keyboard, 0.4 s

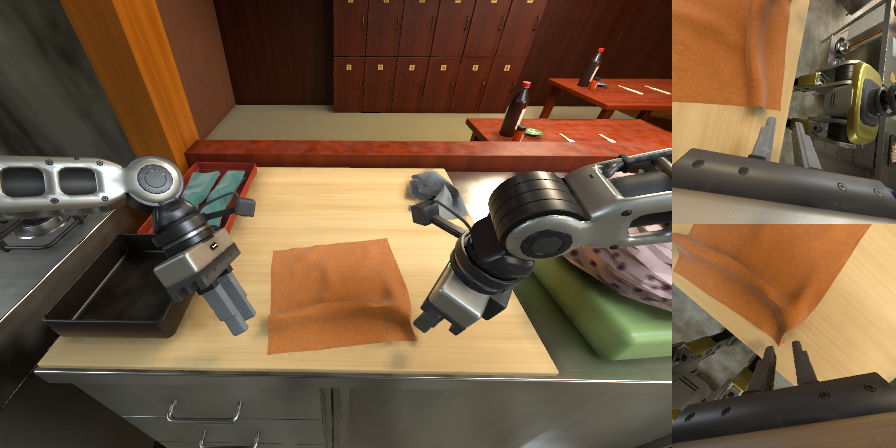R 131 356 226, -20 97 15, 61 0 80, 24. L -132 356 220, 46 80 -39, -2 -43 -90, 24. Base. Head 0 40. Camera 418, 0 64 77, 100 0 0

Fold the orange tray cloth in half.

R> d4 r22 w15 k2 q13 l4 L> a5 r26 w24 i12 e2 j6
